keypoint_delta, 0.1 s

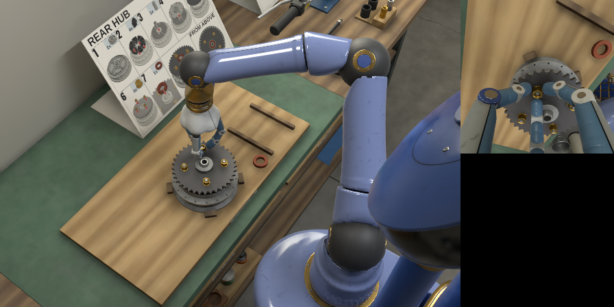R -62 1045 798, 0 100 0, 74 0 -67, 20, tips 0 -18 146, 15 9 146, -16 8 146. Camera 1157, 0 80 60, 100 0 0

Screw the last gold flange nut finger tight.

R500501500488500488512500511t500500500i499500500m500500500
